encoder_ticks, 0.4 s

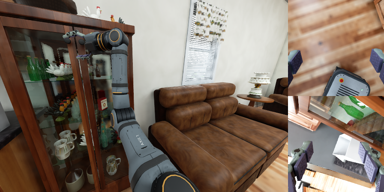R joints 97 39 78 46 -93 -125, 559 -433 1359, 99 13 -8, -1 -47 -88, 76. L joints 32 127 134 113 -74 -116, 385 330 1002, 45 17 -87, 44 -89 6, 106. Torso joints 482. Camera 85 -88 1265, 33 -90 -27, -94 -35 0
3151,2491,2940,2567,986,621,76,2411,3495,3574,3339,1201,728,106,482

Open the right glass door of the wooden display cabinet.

3282,2377,2796,2214,1021,670,74,2411,3494,3573,3339,1200,728,106,482
